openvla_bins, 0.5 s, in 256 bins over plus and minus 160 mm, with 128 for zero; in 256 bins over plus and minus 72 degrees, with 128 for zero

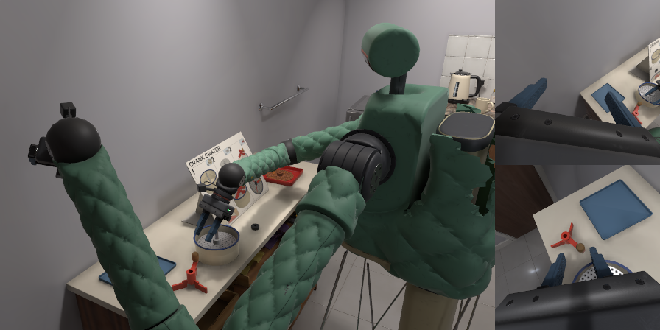R -142 223 1261, -43 90 -10, -71 -27 65, 46. L -401 0 867, -47 19 86, 88 19 44, 110. Camera 834, 0 -92 -39

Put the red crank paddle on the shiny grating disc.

106 169 84 127 105 119 110 128 128 128 128 128 128 255
